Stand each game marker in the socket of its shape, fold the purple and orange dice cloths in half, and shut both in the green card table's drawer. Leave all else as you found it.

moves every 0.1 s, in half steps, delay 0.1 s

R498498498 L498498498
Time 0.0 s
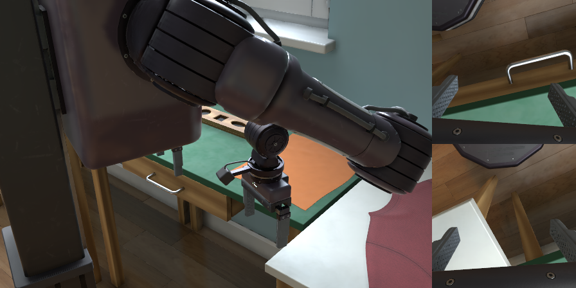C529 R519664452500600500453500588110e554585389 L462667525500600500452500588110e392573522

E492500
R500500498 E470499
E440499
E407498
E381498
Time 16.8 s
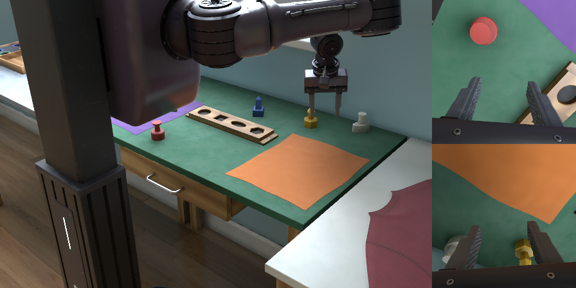C529 R571651562509598519402505520055e570560478 L459653581501600500522500598055e395557607

R553504533513532496500 L432506475e446504484
R555504534514534495500 L458504484
R556504533516534497500 L481502490
R556506530514532498500 L493502495
R556504533514532495500
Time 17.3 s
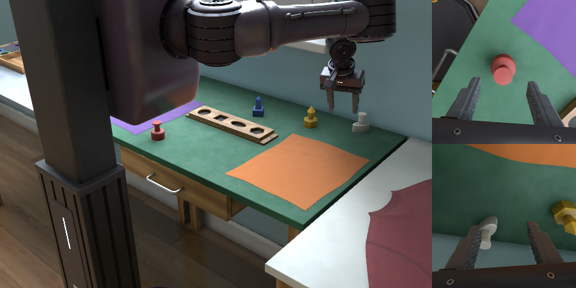C529 R587652571519595527414503550055e569564482 L449654578500600500521500598055e386558604

R551504530514532495500
R540502523511526498500 L499498499
R526500514507516499500
R512498505504508499500
R503498500
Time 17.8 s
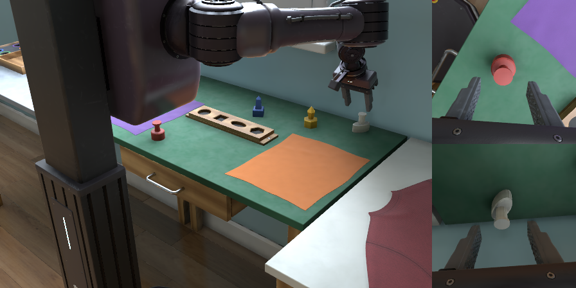C529 R597653577527592530426500567055e567567486 L449654578500600500521500598055e386558604

hold
hold
R505516503 L499516499
R512536511 L500536500
R516552515 L501548499
R519554515 L501552499
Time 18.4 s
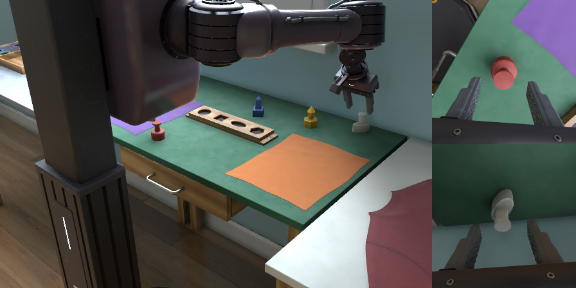C529 R599659579527592530426500567055e565571490 L449659578499600500521500598055e388561605

R515542511 L499542499
R508524506 L499526499
R501510501 L497510497
L499502496
hold
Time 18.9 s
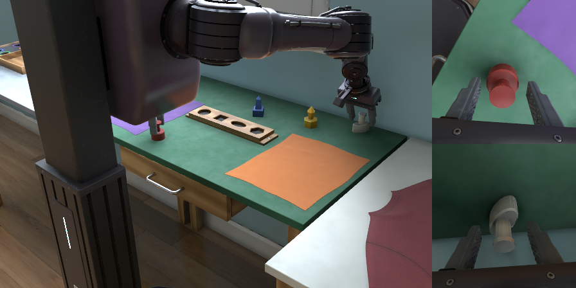C529 R602668582527592530426500567055e562576494 L449668578499600500521500598055e390564606

R500498497500500500460 L500498500500500500460
R500498497500500500460 L500498500500500500460
R499498496501500499460 L499498499500500500460
hold
R500498497500500500460 L500500497500500500460
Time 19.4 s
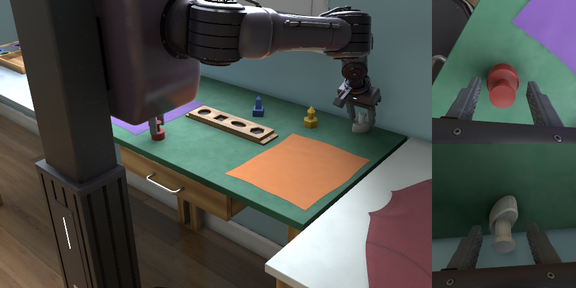C529 R602668582527591530426500567038e563576494 L449668578499600500521500598043e390564606

R499498499500500500469 L500500497500500500465
hold
hold
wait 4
R490494498500494500500 L510490508
R480486499500486500500 L522480521
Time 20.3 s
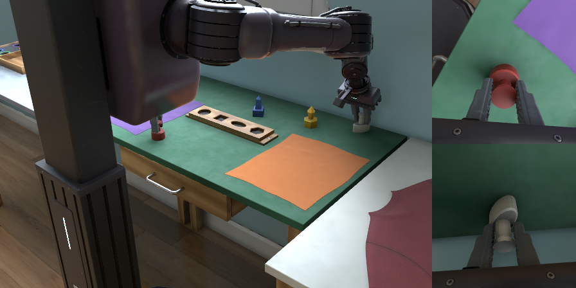C529 R602667582527591531425500566023e563575493 L449667578499600500521500598027e390563606

R470472503500478500500 L538468536
R460464504500470500500e511472488 L551462551
R455460503500466500500 L558470558
R453460502500464500500 L563484561501500499500
R452462503499464501500 L565494563
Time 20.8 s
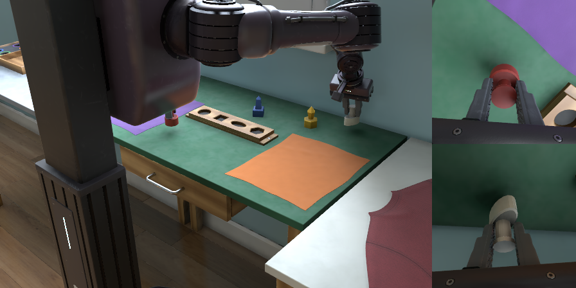C529 R592659583519591536411500545023e566568488 L462660591499600500521500598027e399560608

R455462503499464501500 L564498566e562490509
R453464502500466500500 L564500566
R453466502501466501500 L562500563
R449474503501464501500 L547500546
R446482503500466500500 L532498530
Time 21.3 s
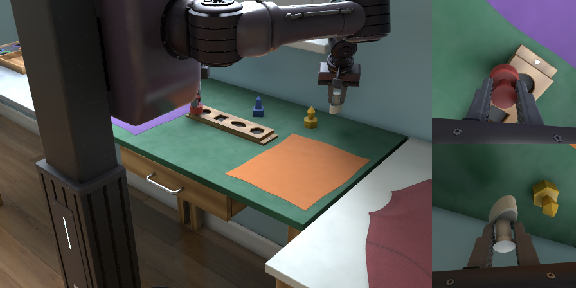C529 R579650585505591540401500512023e568563485 L480660609500600500521500598027e414559610

R442490501500466500500e495488510 L514498512
R439494501500466500500 L501498501
R439498501500466500500 L497498500
R440498502500464500500
R440498502500464500500
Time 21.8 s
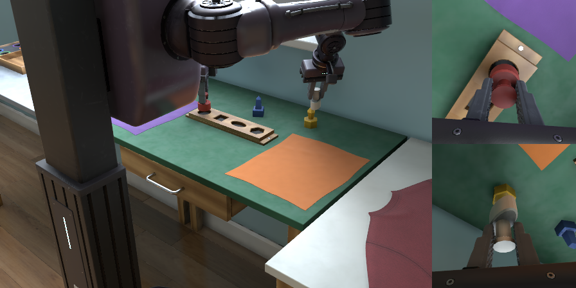C529 R563648586491591539402500478023e567561487 L483660612500600500521500598027e415559610

R439498501500464500500
R438500499500464500500
R439498501501466501500
R442498501501466501500e484494527
R441498500500466500500e486488532 Le509498498
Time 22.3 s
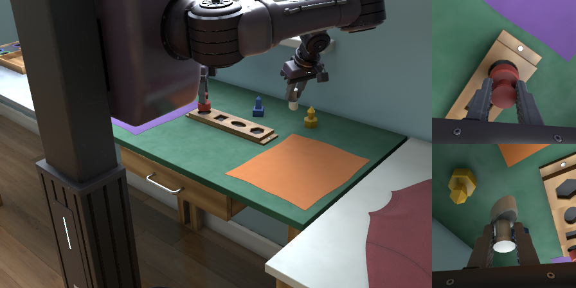C529 R546648587478591535415500447023e565559492 L483660612500600500521500598027e415560610

R441498500500466500500
R442500501500466500500
R443508500500466500500
R446510500500466500500
R448516499500466500500
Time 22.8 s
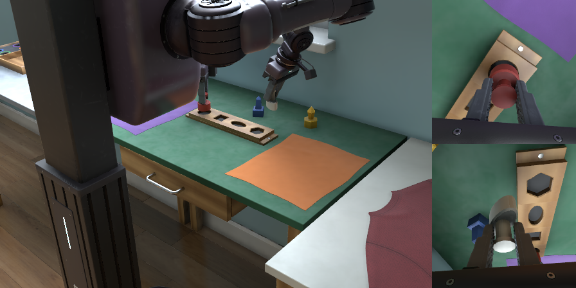C529 R530649588468591525438500422023e560558500 L483660612500600500521500598027e416559610

R448522499500466500500
R449526497500464500500
R449526497500464500500
R449524497500466500500
R452522497500468500500
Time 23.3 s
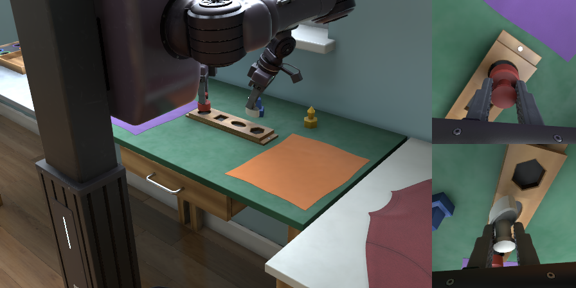C529 R514657588461592511471499404023e552560511 L483660612500600500521500598027e416559610

R463516498501474501500
R476510497503482500500
R489504497
R496500496500498500500
hold
